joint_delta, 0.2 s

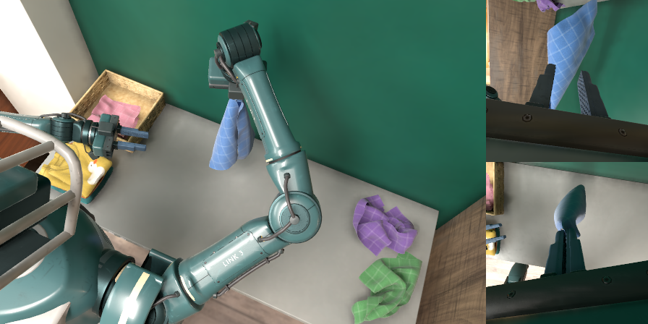R joints 123 39 -88 82 -73 101 26, 503 -198 1216, 26 10 -96, 35 -94 0, 2. L joints 73 59 -98 121 23 8 46, 427 40 969, 33 -93 -16, 94 34 0, 31. Torso joints 366. Base. Camera -14 -397 1911, 46 15 -88, 39 -92 5

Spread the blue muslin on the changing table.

R503502496499504498589498 L452522545535505466480500 B500500500
